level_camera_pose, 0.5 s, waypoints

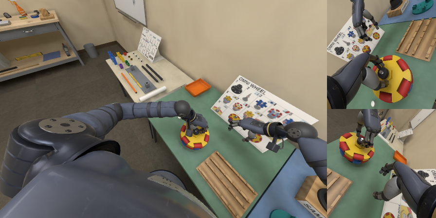R 389 541 229, 0 100 0, -57 0 82, 62, tips 15 8 124, 24 85 125, 6 85 125, -10 40 66, -21 39 60. L 183 570 257, 0 100 -2, -100 0 -4, 45, tips 15 -17 125, 24 -76 125, 6 -77 126, -10 -40 62, -22 -40 55. Base. Camera 1521, 0 81 58, 100 0 0
R597635307500600500443500582062t500500500i500500500m500500500r500500500l500500500 L546642314500600498400500496045t500500500i500500500m500500500r500500500l500500500 B500500500

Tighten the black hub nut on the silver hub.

Rm500501500l501500499 L546643315500600499446499416033t500494500i500505500m500507500r500500505l501501504
